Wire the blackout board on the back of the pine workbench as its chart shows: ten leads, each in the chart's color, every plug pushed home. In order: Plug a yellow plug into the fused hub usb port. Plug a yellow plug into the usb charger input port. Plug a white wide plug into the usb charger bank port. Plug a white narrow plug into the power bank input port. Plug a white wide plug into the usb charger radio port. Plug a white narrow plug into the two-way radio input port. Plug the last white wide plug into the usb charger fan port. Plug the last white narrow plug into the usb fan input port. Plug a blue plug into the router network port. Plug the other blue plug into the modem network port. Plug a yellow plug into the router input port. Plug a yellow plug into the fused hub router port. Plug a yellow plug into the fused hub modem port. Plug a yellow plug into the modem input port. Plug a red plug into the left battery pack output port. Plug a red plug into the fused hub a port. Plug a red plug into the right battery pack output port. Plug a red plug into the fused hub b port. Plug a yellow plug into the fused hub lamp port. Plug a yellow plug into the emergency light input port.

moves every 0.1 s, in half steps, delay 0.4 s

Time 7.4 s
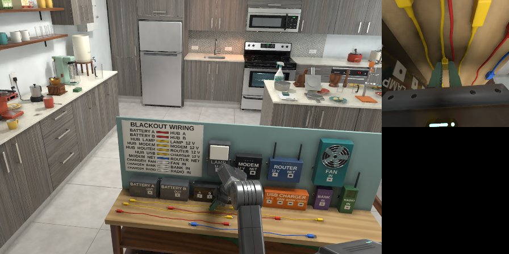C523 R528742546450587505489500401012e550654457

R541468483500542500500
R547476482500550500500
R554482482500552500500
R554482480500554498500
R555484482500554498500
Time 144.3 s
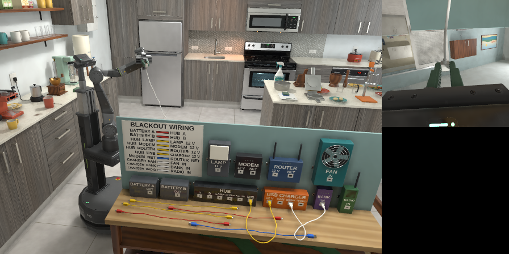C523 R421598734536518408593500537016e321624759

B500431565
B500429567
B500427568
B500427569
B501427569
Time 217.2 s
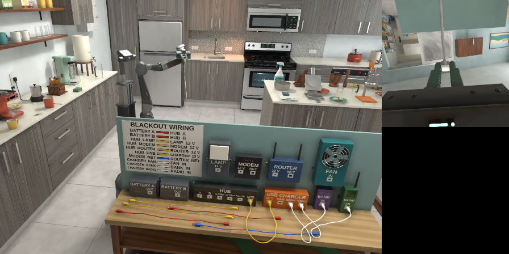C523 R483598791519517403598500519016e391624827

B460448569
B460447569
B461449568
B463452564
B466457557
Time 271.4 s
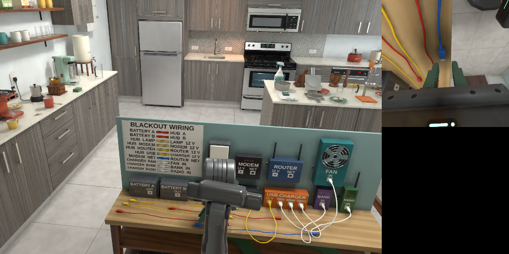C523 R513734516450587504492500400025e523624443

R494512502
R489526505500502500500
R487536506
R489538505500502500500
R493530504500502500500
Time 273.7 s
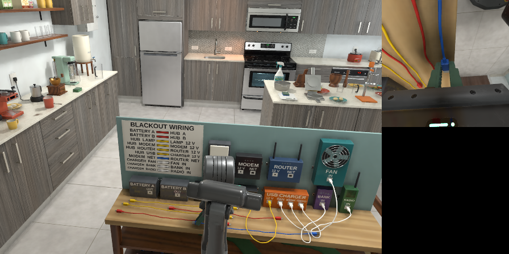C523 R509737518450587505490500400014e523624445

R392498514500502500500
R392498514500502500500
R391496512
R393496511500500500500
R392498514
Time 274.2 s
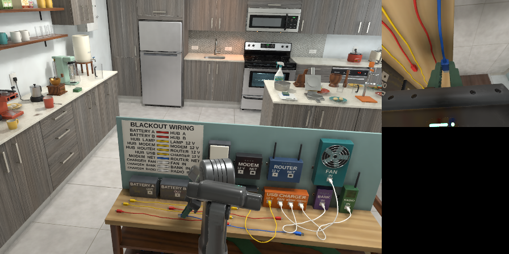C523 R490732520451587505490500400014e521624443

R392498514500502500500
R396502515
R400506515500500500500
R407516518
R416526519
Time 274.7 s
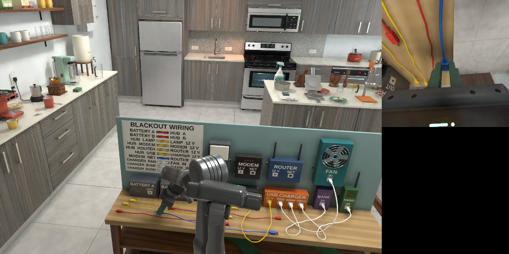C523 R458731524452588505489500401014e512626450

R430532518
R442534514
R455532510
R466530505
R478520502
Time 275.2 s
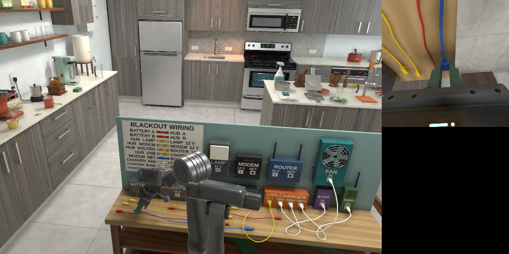C523 R433735529453588505489500401014e498630461

R488512501
R496506501
R500502500500500500513
hold
hold
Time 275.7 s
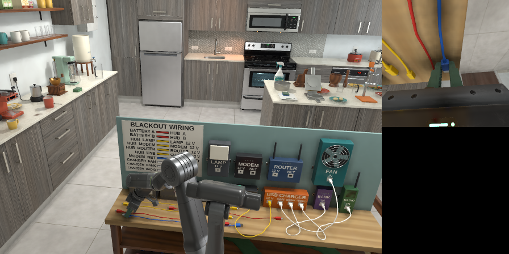C523 R423743531453588505489500401014e491634466

hold
hold
hold
hold
hold
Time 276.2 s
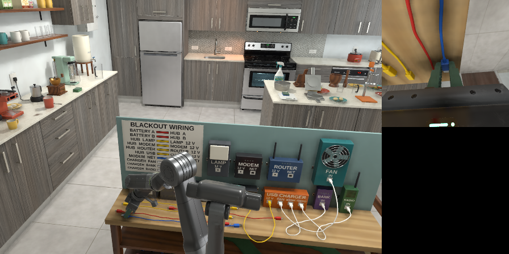C523 R422743531453588505489500401018e490634466

hold
hold
R503496497
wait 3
R502488499500500500497
R504472499500502500497
R516460498502510499500
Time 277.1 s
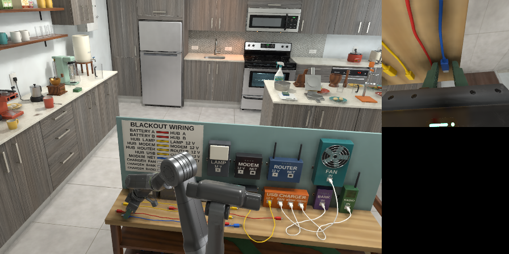C523 R422743531453588505489500401027e491634466

R531456498502520499500
R553466498501534502500
R570480497501544502500
R580488496500552500500
R584492495500554500500
R586494495500554500500
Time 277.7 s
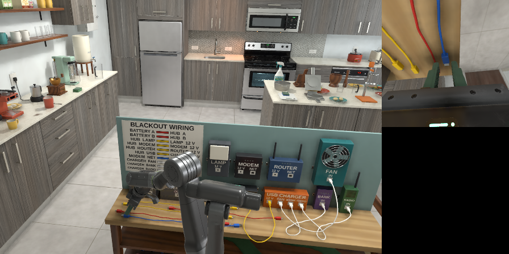C523 R427735531454588511478500402024e498630459

R586494495500556500500
R586494495502556499500
R588494494502556499500
R588494496500554500500
R588494496500556500500
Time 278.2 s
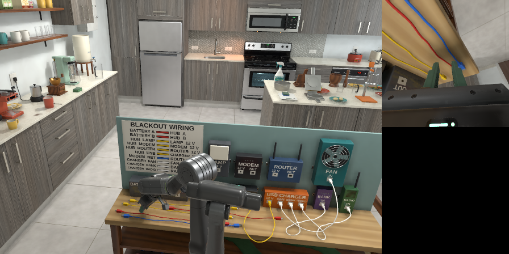C523 R449733530463588531435500424024e510625447

R588494494501556498500
R589494492501556498500
R589494492500556500500
R589494492500556500500
R589494492500556500500
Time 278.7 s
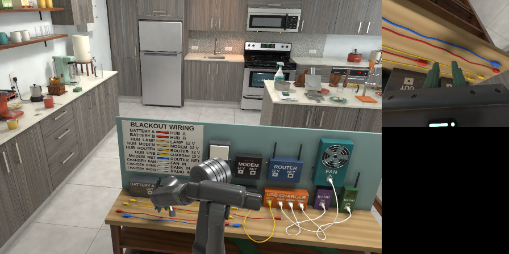C523 R469731529481587544408500460024e517624439

R589494490502556499500
R589494490502556499500
R588494488499556498500
R588494488499556498500
R588494488500556500500
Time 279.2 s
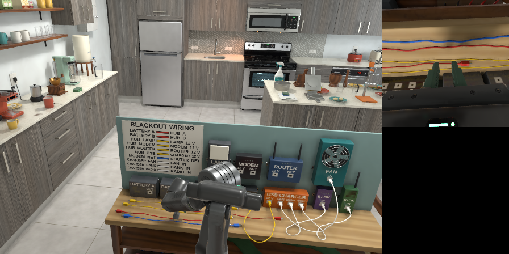C523 R495729526508587548401500516024e524624432

R587494486500556500500
R587494486499556498500
R586494486499554498500
R585496484499554498500
R583502485499556498500
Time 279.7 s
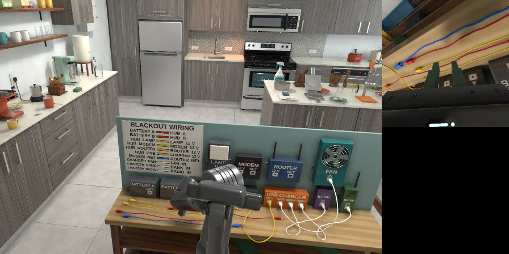C523 R517728523528587540419500558024e525624430

R577512485499556498500
R571526486500554500500
R563532487500548500500
R545530491499536498500
R527520494499524498500
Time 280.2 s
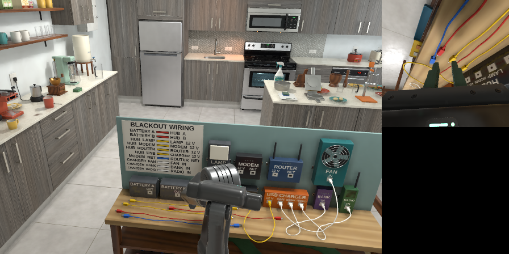C523 R542727519546587519462500593024e522624435

R513510496500512500500
R503502497500504500500
hold
R500500500
hold
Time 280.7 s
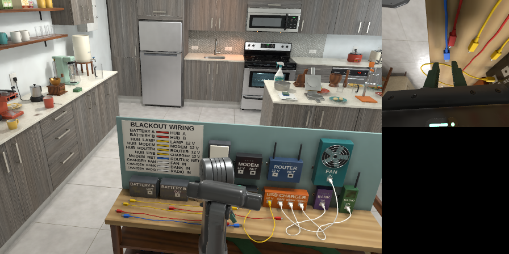C523 R554734516550587502495500600024e521624446

R505508503
R507518504
R512528505
R512534505
R509532504
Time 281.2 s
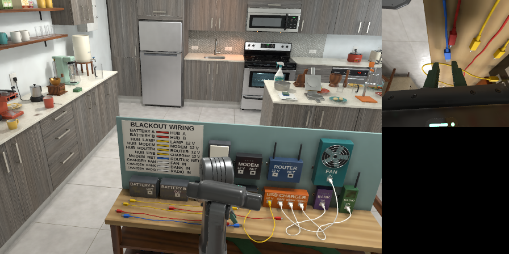C523 R554734516550587502496500600024e521624447

R503526503
R500520500
R499512498
hold
R500502500
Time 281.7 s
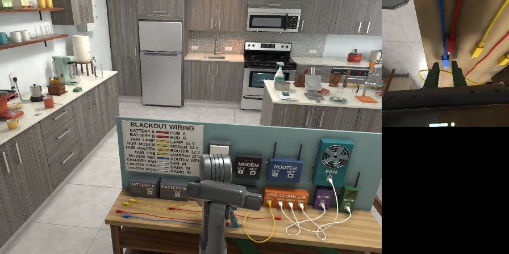C523 R557742518550587502496500600024e521626455

hold
R500502500500500500476
hold
hold
hold
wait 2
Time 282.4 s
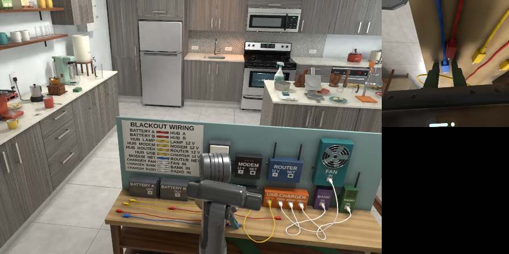C523 R557744518550586502496500600024e521626456

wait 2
R502492499
R502478499
R504456501
R510440506500498500500
R525432514500496500500
R542430525500492500500
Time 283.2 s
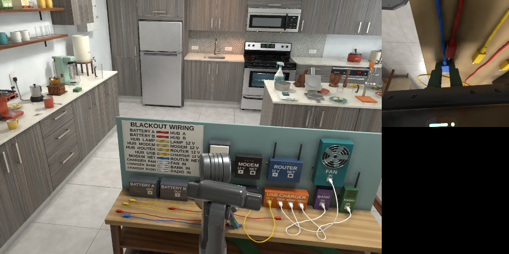C523 R557743518550587502496500600014e521626454

R560430535500490500500
R570432541500486500500
R575434539499484498500
R580436534501482498500
R585438520501476498500
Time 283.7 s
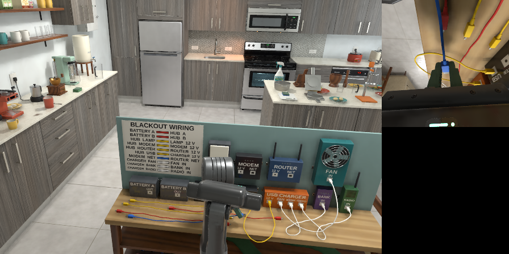C523 R562728521549587504492500600014e522624446

R589442506499470498500
R591442497499466498500
R592444495500464500500
R590448494502464499500
R581454494501462498500
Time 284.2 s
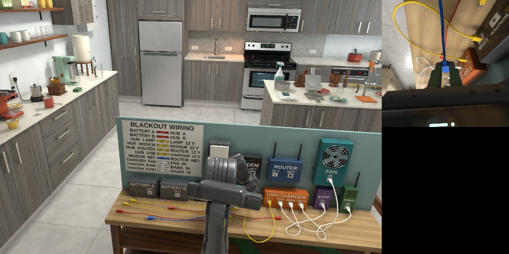C523 R585709530548587513473500596014e525624444

R566466498499458498500
R551478504499452498500
R536490509499448498500
R527496509500448500500
R523500508500446500500
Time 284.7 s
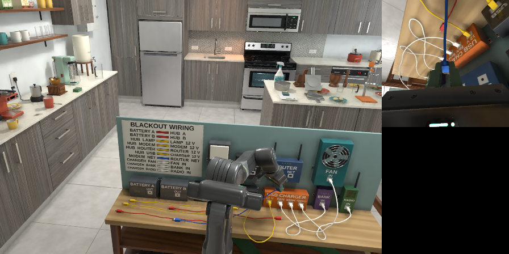C523 R609696529541587529442499582014e529624443

R523500508500446500500
R524500510500446500500
R522500512500450500500
R518502520499462498500
R512504528499474498500
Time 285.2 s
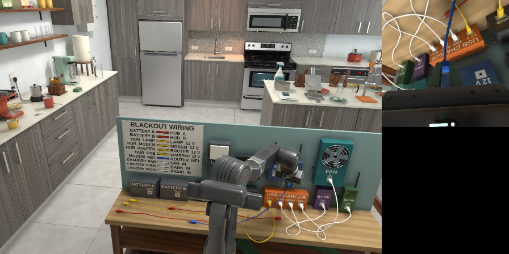C523 R618695532523587544411500546014e535625448

R506504527500486500500
R502502520
R498500509
hold
hold
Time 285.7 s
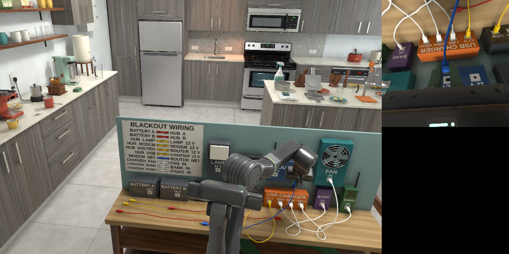C523 R623695537506587549401500512014e545628456

hold
hold
R494498500
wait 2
R498500499500498500500
hold
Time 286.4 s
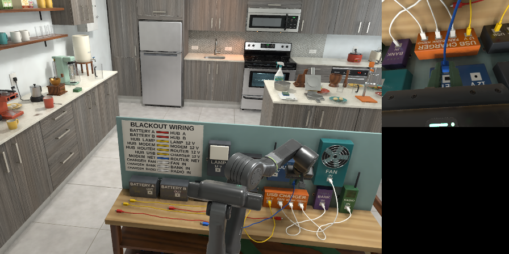C523 R623696539506587549401500512014e545628456

R498498501
R502498514
R504498528502500499500
R503498532
R501496527
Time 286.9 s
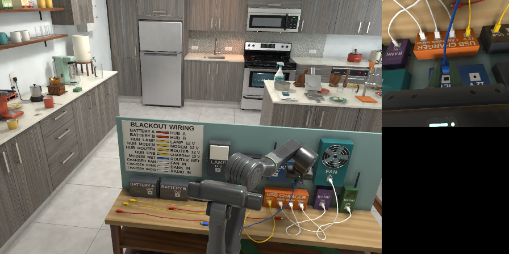C523 R623696539505587549401500511014e545628456

R502498520
R501500518
R501500518
R499498519
R499500519
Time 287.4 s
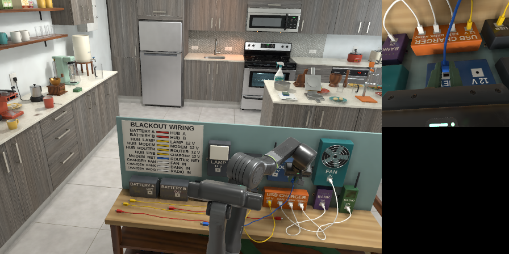C523 R624696546505586550401500511014e548630461

R500502521
R500502516
hold
hold
R498502507
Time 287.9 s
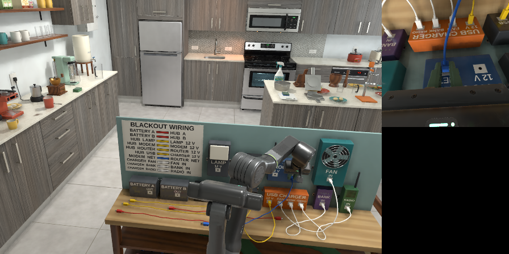C523 R624696550505587549401500511014e550631464

hold
R499500502
R498500501502500499513
hold
hold
hold
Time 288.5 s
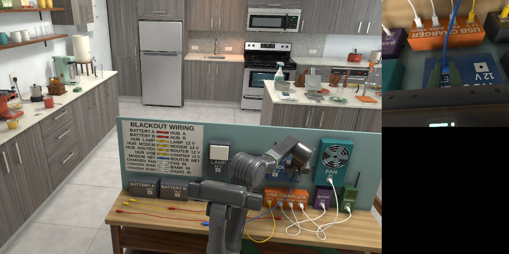C523 R625696551505587550401500511014e550632464

hold
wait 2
R498488492
R496476485500500500497
R489464474500498500500
R476462467500492500500
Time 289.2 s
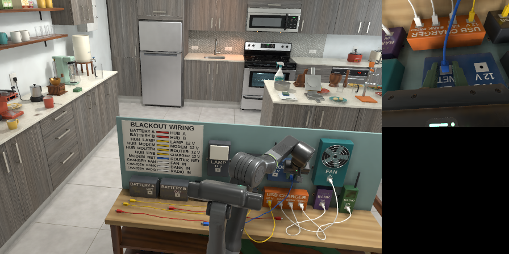C523 R625696552505586550401500511027e550632464

R453478467500482500500
R431500469500470500500
R411522473500462500500
R404536475500458500500
R399544474498456501500
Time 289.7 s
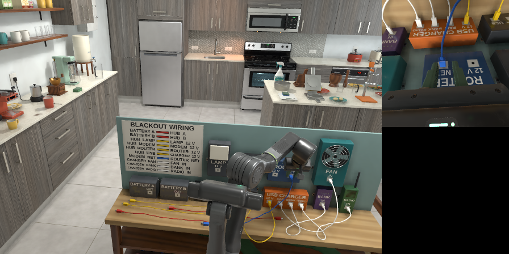C523 R621689546504586551400500507024e547630460

R399544474498454501500
R397542475500454500500
R399542474500454500500
R399542472498454501500
R399542472498456501500
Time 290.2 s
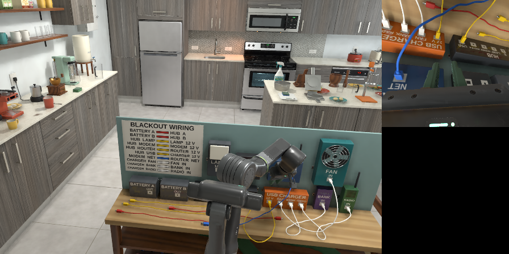C523 R595699538483586548406500466024e536626450

R401542474500456500500
R403544473500454500500
R403544471500454500500
R401542472499456502500
R403542471498456501500
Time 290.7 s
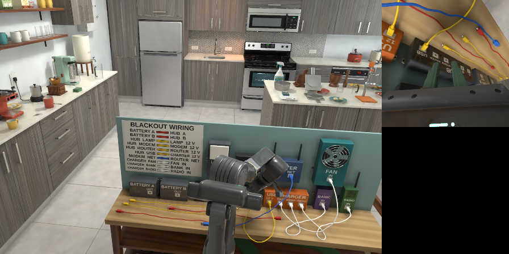C523 R568710531466587536428501431024e530624445

R405544471500456500500
R411542473500458500500
R418542475500460500500
R430542478500464500500
R441538481501470502500
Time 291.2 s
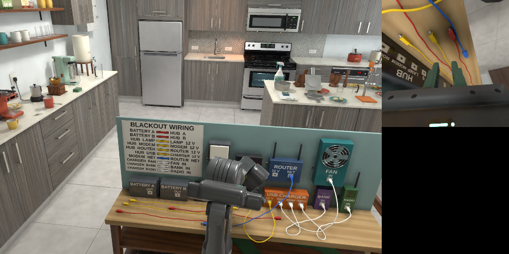C523 R542722524454587519462500407024e527624444

R459528487501478502500
R474518491500486500500
R488508495
hold
hold
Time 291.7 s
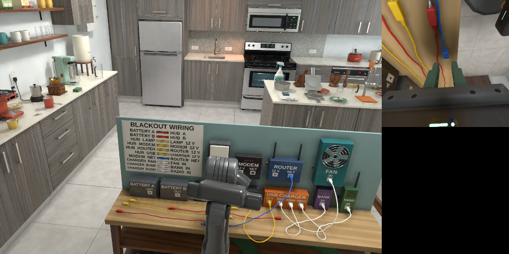C523 R525732519450587505490500400024e526624446

hold
hold
hold
R502500501
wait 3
R494510502
R488524503498500501500
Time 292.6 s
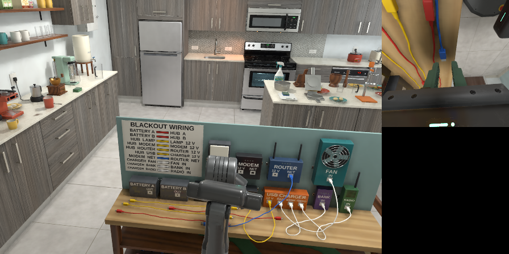C523 R523734518450587503494500400024e526625448

R487536504
R488538503500498500500
R492530502
R498518501
R499508498
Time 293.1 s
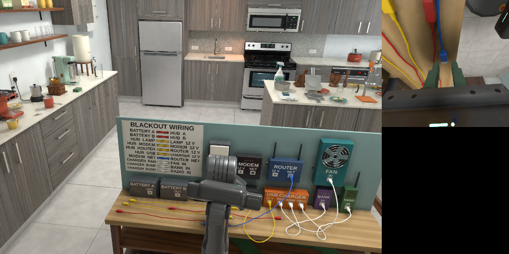C523 R521738519450587502494499400024e526625452

hold
hold
R500500500500500500476
hold
hold
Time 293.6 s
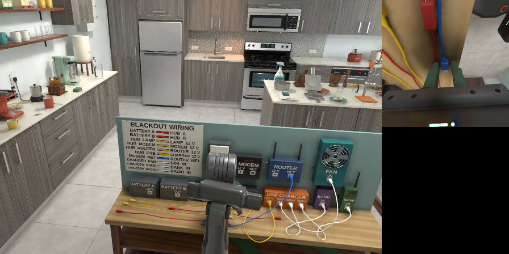C523 R521743519450587502495500400024e526626456

hold
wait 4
R499488498
R502474499
R504456499500502500500
R507444502500508500500
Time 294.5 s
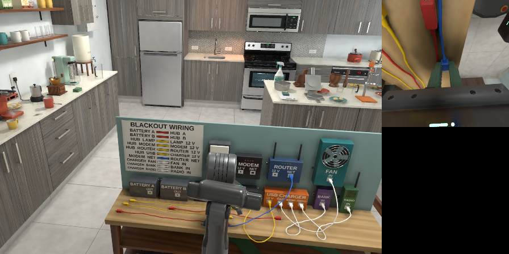C523 R521743519450587502495500400014e526626456

R519440507500518500500
R532442512500530500500
R547448518501542502500
R556454522500550500500
R560456523500552500500
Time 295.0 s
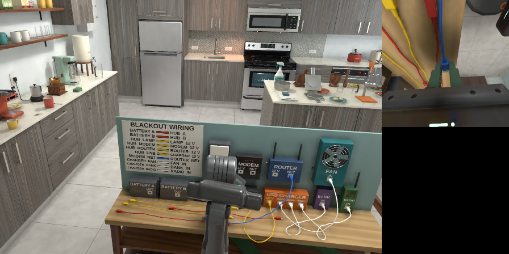C523 R523732520451587506488500401014e525624447

R560454523500554500500
R562456522500554500500
R562456522500554500500
R564456521500554500500
R564456521499554498500
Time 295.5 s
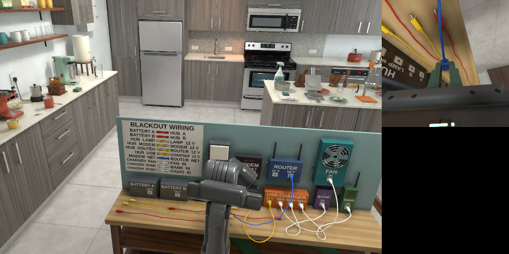C523 R537719526457586527446499416014e524624437

R565458523499554498500
R565458523500554500500
R566458521500554500500
R566458521501554498500
R564460521499552498500
